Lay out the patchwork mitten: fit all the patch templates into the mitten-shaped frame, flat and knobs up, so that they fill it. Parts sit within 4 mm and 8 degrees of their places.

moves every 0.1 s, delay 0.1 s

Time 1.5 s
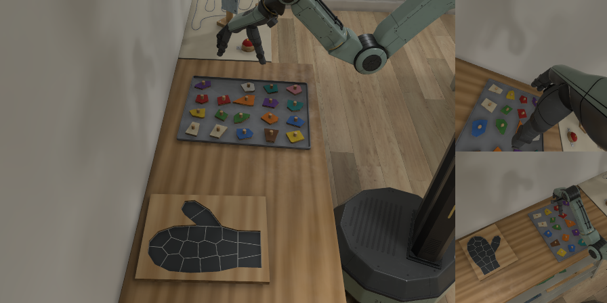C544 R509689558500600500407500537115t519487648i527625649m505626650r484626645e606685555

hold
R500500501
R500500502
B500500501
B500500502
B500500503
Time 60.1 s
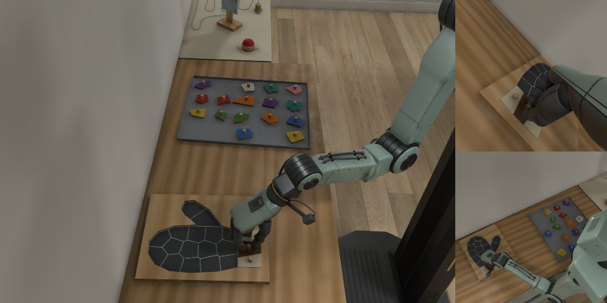C544 R513749425498600499403498477005t519538649i521573650m508552587r487548577e615714478

R500496500t500495500i499504500m500500501r500500501
R500492501r500500502
R501487503t501498500m500500502r500500502
R502485508t501501500r500500502
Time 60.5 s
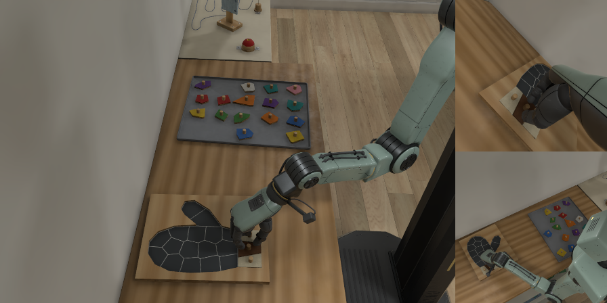C544 R513747425498600499403498477012t519533649i521576651m508552588r487548578e615714478

R505486521500500499500
R509489534m500500501
R513494546
R515498553
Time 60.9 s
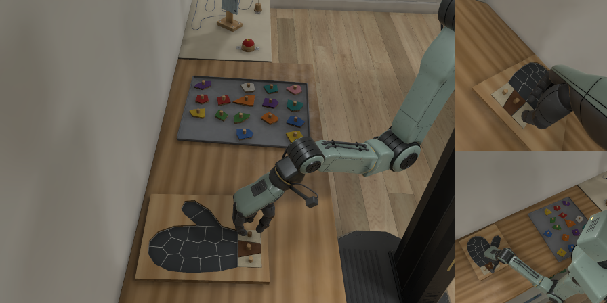C544 R515741434498600499403498477012t520534649i520577651m508552589r487548580e617715481

R517500556
R517501557
R516501557
R516501557
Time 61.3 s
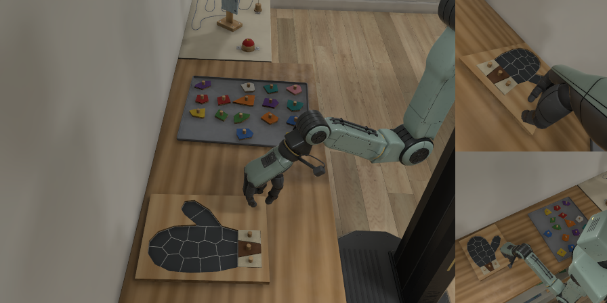C544 R523741458498600499403498477012t520534649i520577651m508552590r487548580e630717488

R515501556501500500500
R515500553
R514500551
R514501550
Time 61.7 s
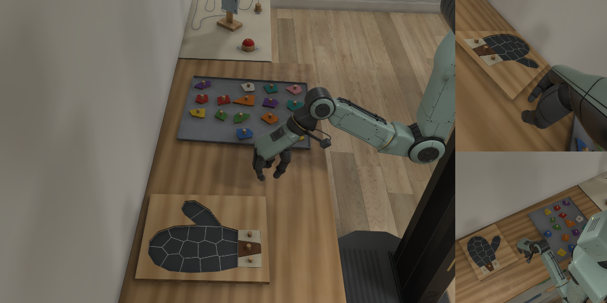C544 R531741482497600498403497477012t520534649i520577651m508552590r487548580e639717489

R514501551
R514501550
R514501551
R514500551
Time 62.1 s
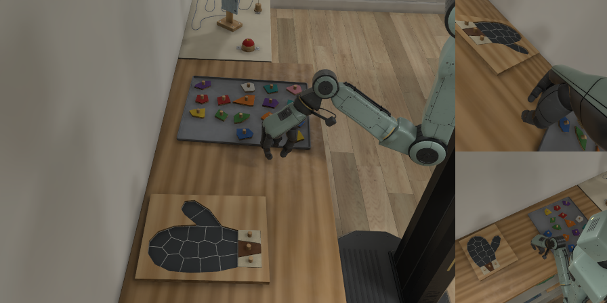C544 R537741504497600498403497477012t520534649i520577651m508552590r487548580e641717487

R514500552
R514501555501499499500
R515501558
R516500558
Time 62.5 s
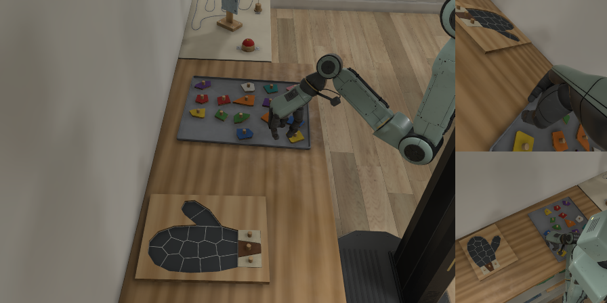C544 R544741527497600499403497476012t520534649i520577651m508552590r487548580e635717490

R516500558
R516500558
R515500558
R515501555
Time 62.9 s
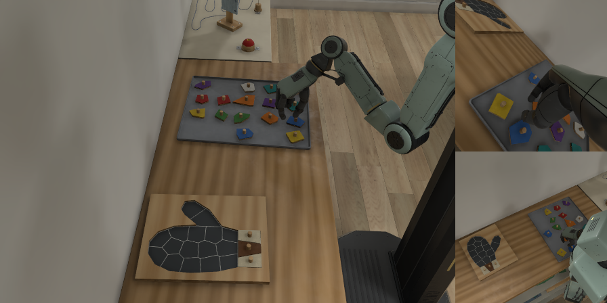C544 R552741552497600499403497476012t520534649i520577651m508552590r487548580e628716500

R514501550
R511502541
R508503531
R505503519
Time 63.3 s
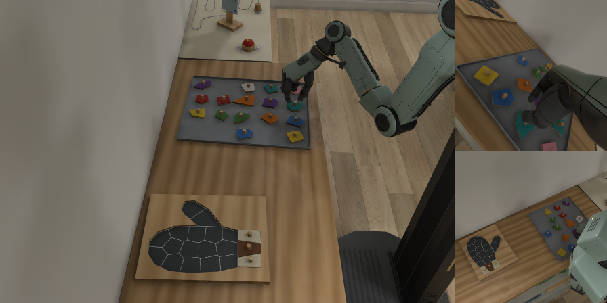C544 R558741572497600499403497476012t520534649i520577651m508552590r487548580e624713514

R503503510
R501503504
R500502501
hold
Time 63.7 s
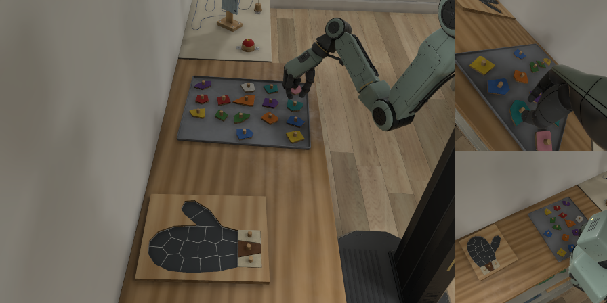C544 R560743580498600499403498476012t520534649i520577651m508552590r487548580e623712518

hold
hold
R500499500
R500498500
R500496500500498500500
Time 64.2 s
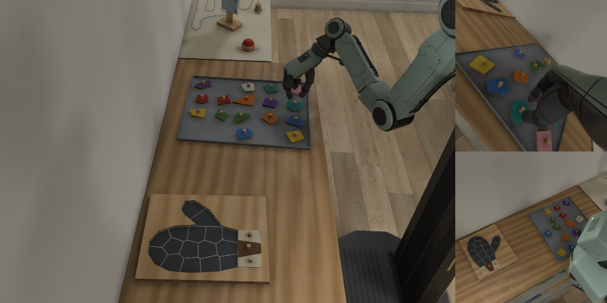C544 R560743580498600499403498476012t520534649i520577651m508552590r487548580e623712518

R500496500500496500500
R500497500500491500500
R499498500500487500500
R499500500500486500500
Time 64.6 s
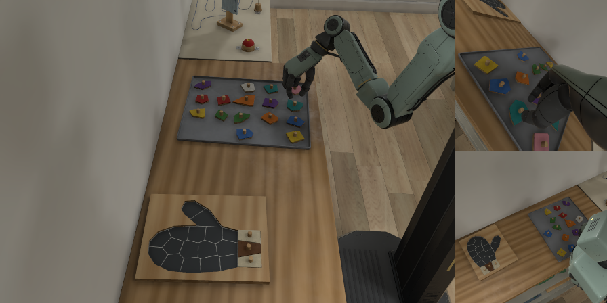C544 R560742580498600499405498469012t520534649i520577651m508552590r487548580e622712520

R499503500499487500500
R499503501499491500500
R500503500500495500500
hold
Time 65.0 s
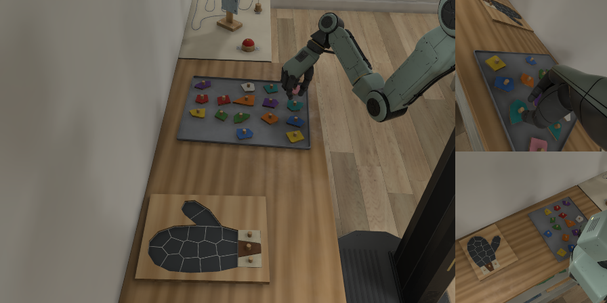C544 R560743580498600498413497451012t520534649i520577651m508552590r487548580e619709525

R500501500
R500501500500500500500
hold
hold
R500506500t500504500i501494500
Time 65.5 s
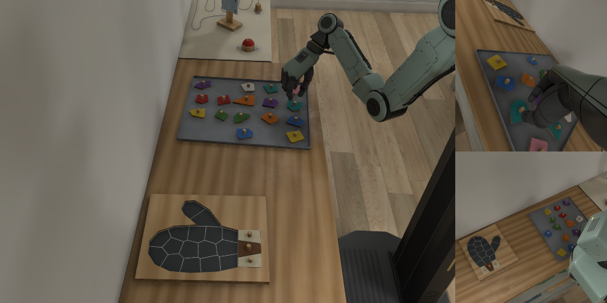C544 R560743580498600499413498450012t520534649i520577651m508552590r487548580e619709525

R501511499t500505500i501493500
R501513499t500505500i501493500
R500513500t500505500i501495500
R500510500t499505500
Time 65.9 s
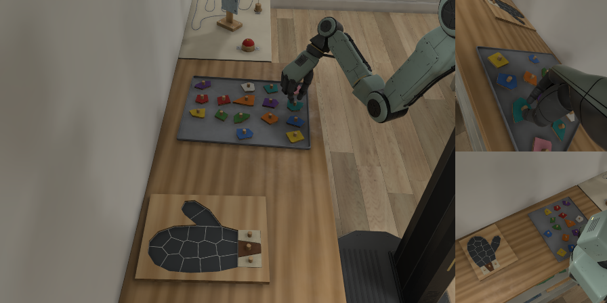C544 R560747580498600499413497450004t520539649i521571651m508552590r487548580e620710524

R500506500t500502500i500498499
Rt500501499i500496498m500500498r500500499
Rm500500497r500500498
Rm500500497r500500497
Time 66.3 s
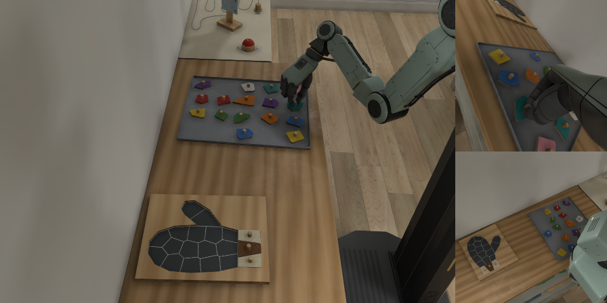C544 R560750580498600499413497450001t519541649i521569650m508552589r487548579e620710524

R500501500m500500498
Ri500498500
hold
R500500500
R500496500
